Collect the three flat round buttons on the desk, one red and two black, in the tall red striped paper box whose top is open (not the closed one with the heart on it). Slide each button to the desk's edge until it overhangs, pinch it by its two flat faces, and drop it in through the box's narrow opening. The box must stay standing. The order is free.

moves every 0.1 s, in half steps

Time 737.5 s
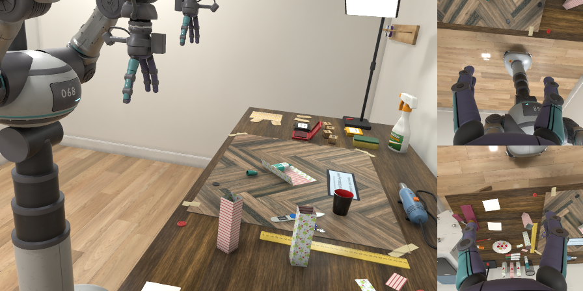C520 R469537407500600500524500597083t500450596i508549597m492549597e415502418 L483521490500600500476500403083t500550596i508451597m492451597e434500506

hold
R508504508t500504500i500496500m500496500 Lt500496500i500504500m500504500
R519510521t500507500i500493500m500493500 Lt500493500i500507500m500507500
R519510523t500510500i500490500m500490500 Lt500490500i500510500m500510500
R510504512t500510500i500490500m500490500 Lt500489500i500510500m500510500
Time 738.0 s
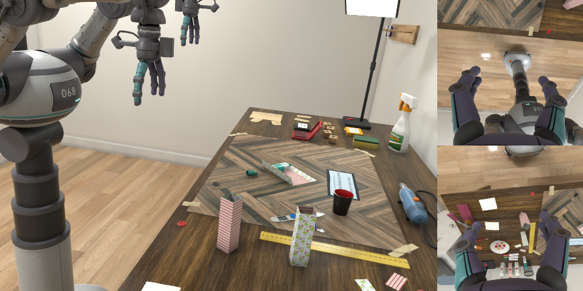C520 R472539410500600500524500597070t500459596i508540597m492540597e417503420 L483521490500600500476500403070t500541596i508460597m492460597e434500506

Rt500509500i500490500m500490500 L498498500t500491500i500511500m500511500
Rt500507500i500489500m500489500 Lt500493500i500511500m500511500
Rt500506500i500489500m500489500 Lt500495500i500511500m500511500
R500504500t500505500i500489500m500489500 L500504500t500495500i500511500m500511500
R500514500t500506500i500489500m500489500e500516500 L500514500t500494500i500511500m500511500e500514500
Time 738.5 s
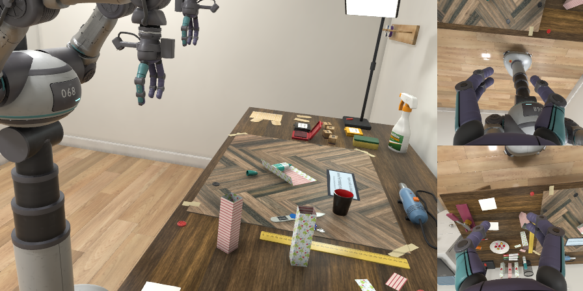C520 R472539410500600500524500597044t500469597i508524597m492524597e418504420 L483521490500600500476500403044t500531596i508476597m492476597e434500506

R500530500t500507500i500489500m500489500e500532500 L498530500t500493500i500512500m500512500e500532500
R500544500t500508499i500494499m500494499e500542500 L500544502t500492500i500512500m500512500e498542500
R500552500t500508499i500495499m500495499e498542500 L500552502t500492500i500506500m500506500e492538500
R498548500t500509500e498540500 L498548500t500490500i500506500m500506500e494538500
R498544500t500505500i500498500m500498500e498542500 L498544500t500489500e498540500
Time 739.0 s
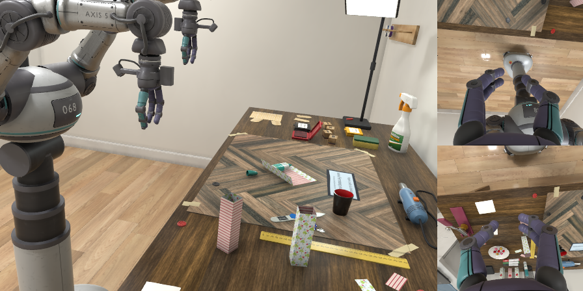C520 R472552410500600500524500597023t500481596i508515596m492515596e418513420 L482533490500600500476500403019t500519597i508488597m492488597e433509506

R500540500t500505500e500542500 L500542500t500494499e500542500
R500538500t500503499i500497500m500497500e500542500 L500540500t500494499e500542500
R500540500t500510497i500492498m500492498e500542500 L500540500t500496499i500504499m500504499e500542500
R498542500t500501500i500500501m500500501e500542500 L498540500t500492497i500507497m500507497e500542500
R500540502t500499501i500502501m500502501e500542500 L498540500t500499501i500500499m500500499e500542500
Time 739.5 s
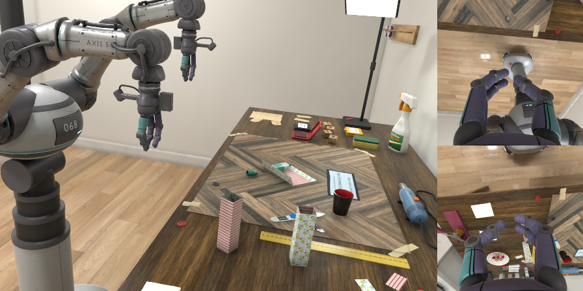C520 R472563410500600500524500597013t500487595i508512596m492512596e418525420 L482545490500600500476500403004t500509595i508494596m492494596e433521506

R500536502e500542500 L500536500t500500501i500498501m500498501e504544500
R500526500i500502500m500502500e502542500 L500526500e510546500
Re502524500 Li500498501m500498501e506528500
hold
hold
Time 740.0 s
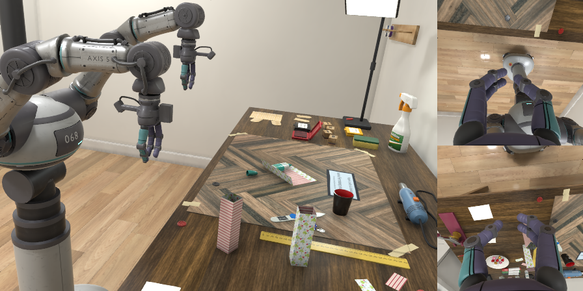C520 R472567410500600500524500597018t500485596i508514597m492514597e418532420 L482549490500600500476500403008t500510596i508491597m492491597e434529506

hold
hold
hold
R502504504502502498500
R512510512508508494500
R523518527518516489500
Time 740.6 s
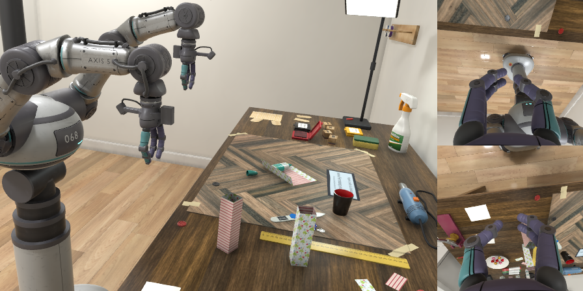C520 R473568411502600502526497596018t500485596i508514597m492514597e418532420 L482549490500600500476500403008t500510596i508491597m492491597e434529506

R535524541528524485500
R544530557541536483500
R554530570553548482500
R560524580566562486500
R563516586580574493500
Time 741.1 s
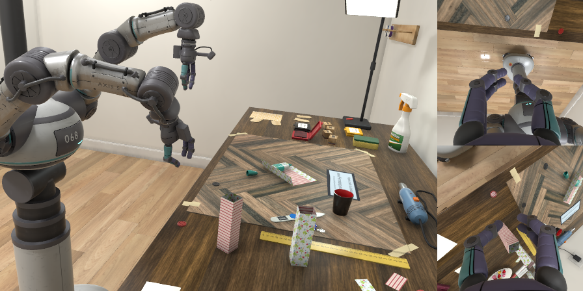C520 R488575430527587542560451563018t500485596i508514597m492514597e420535418 L482549490500600500476500403008t500510596i508491597m492491597e434529506

R567506584592586505500e511524478
R568498572603598519500e513526476
R566494556613606534500e511528476
R563498536620610550500e511528478
R556508514628612564500e511530478
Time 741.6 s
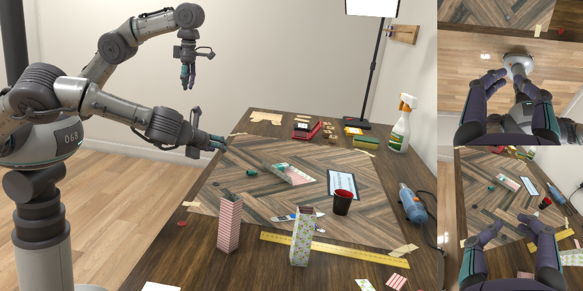C520 R506575446565542563575473440018t500485596i508514597m492514597e424542413 L482549490500600500476500403008t500510596i508491597m492491597e434529506

R544528493632614576500e509530476 L500500500
R529552481629614586500e509530478
R511568472621612588500e509530480
R499572470598604579500e508528488
R493564468568596566500e510520500
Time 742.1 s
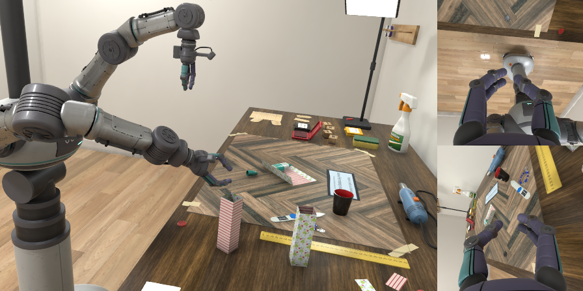C520 R510590439583549527474576441018t500485596i508514597m492514597e426550408 L482549490500600500476500403008t500510596i508491597m492491597e434529506

R485558470546584559500e512516506
R475552473534578553500e512514508
R467550479526570549500e510514508
R460542487523560545500e510512508
R456536493517552541500e508510508
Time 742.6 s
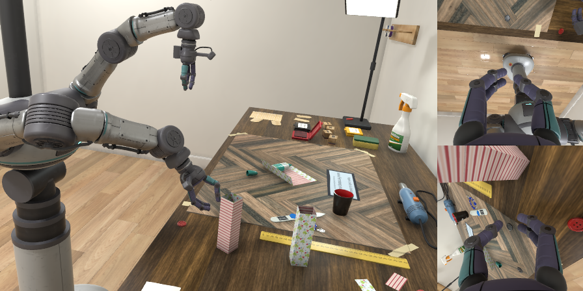C520 R502604433560580497420560498018t500485596i508514597m492514597e429554409 L483549490500600500476500403008t500510596i508491597m492491597e434528506

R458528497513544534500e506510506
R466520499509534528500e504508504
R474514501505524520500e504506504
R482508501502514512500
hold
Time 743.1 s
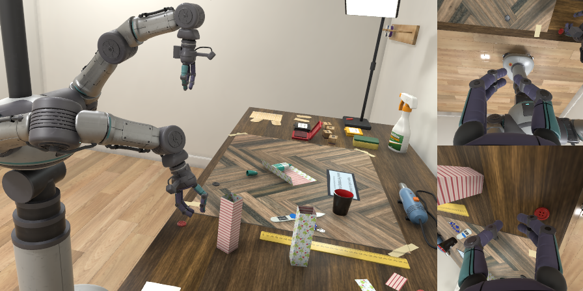C520 R495608433542590490412543521018t500485596i508514597m492514597e430556411 L483549490500600500476500403008t500510596i508491597m492491597e434529506

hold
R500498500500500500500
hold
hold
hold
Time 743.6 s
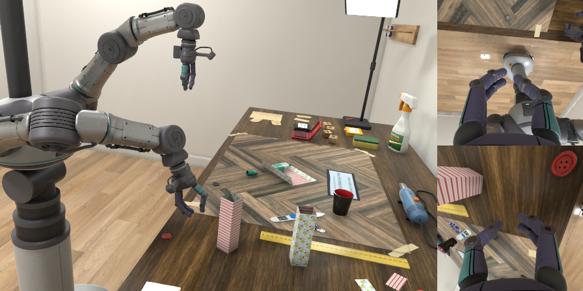C520 R495608433541591490412542522018t500485596i508514597m492514597e430556411 L483549490500600500476500403008t500510596i508491597m492491597e434529506

hold
hold
R492500488
R487500476
R485498474502500500500
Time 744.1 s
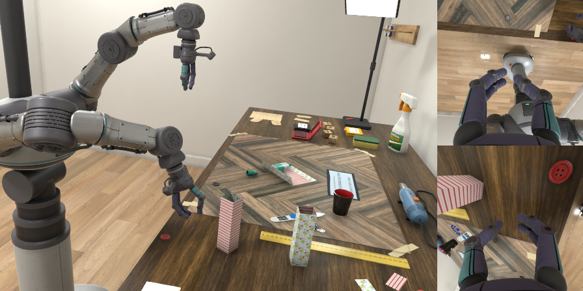C520 R493608430541591490412542522018t500485596i508514597m492514597e429555408 L483549490500600500476500403008t500510596i508491597m492491597e434529506

R487498480
R492500490
hold
R500500500
hold
R498500496
R489500480
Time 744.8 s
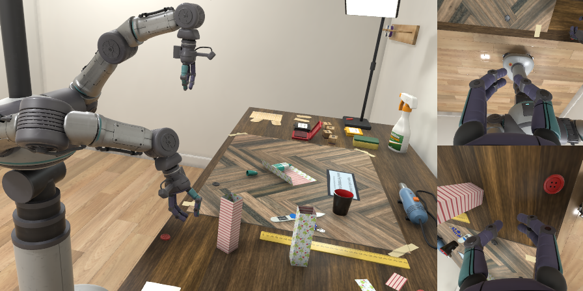C520 R491608428541591490412542522018t500485596i508514597m492514597e427555405 L483549490500600500476500403008t500510596i508491597m492491597e434529506

R479498463
R477498457498498500500
R481498463
R489500480
hold
